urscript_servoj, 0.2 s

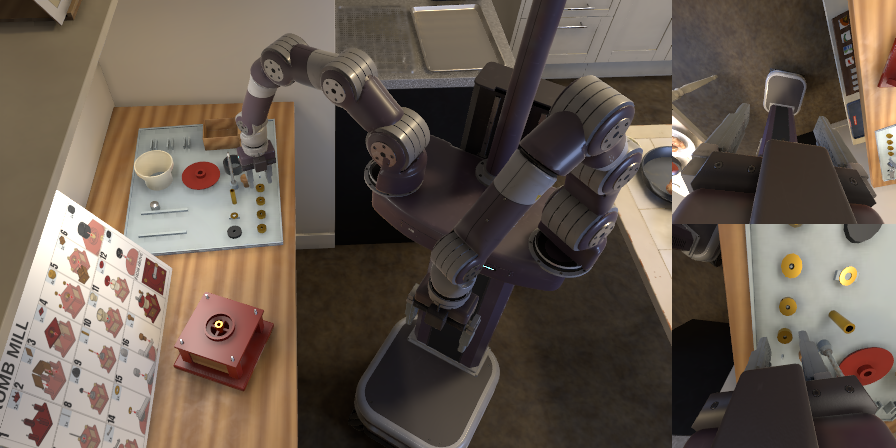R joints 94 53 34 71 0 21 -147, 31 -613 62, 0 -1 -100, 80 -60 1, 42. L joints -25 7 16 117 0 40 24, 345 56 336, 0 0 -100, 0 -100 0, 94. Torso joints 880. Base. Camera 883 174 1292, -53 -33 -78, -53 85 0
servoj([1.6399, 0.9172, 0.5957, 1.2437, 0.0042, 0.3722, -2.5742]) # right
rq_move(142) # right
servoj([-0.4297, 0.1173, 0.2776, 2.0423, 0.0024, 0.7038, 0.4275]) # left
rq_move(0) # left
set_torso([0.880])
set_base([0.000, 0.000, 0.0000])

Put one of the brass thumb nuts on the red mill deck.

servoj([1.6469, 0.9313, 0.5866, 1.2273, 0.0046, 0.3837, -2.5808]) # right
set_base([0.000, 0.000, -0.0003])
